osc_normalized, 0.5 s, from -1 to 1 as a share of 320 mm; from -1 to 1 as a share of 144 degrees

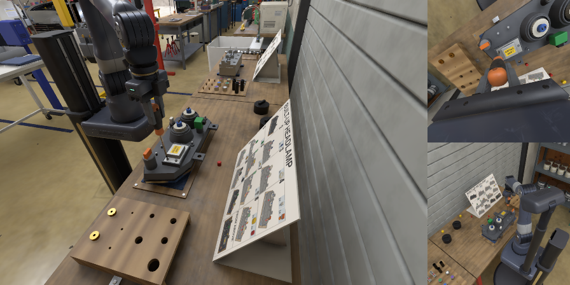R 364 -253 1118, 0 0 -100, 22 97 0, 32. Base. Camera 649 -701 1417, -20 76 -63, 97 23 -3

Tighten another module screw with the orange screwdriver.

[0.003, -0.006, 0.000, 0.000, 0.001, 0.431, 1.00, 0.000, 0.000, 0.000]
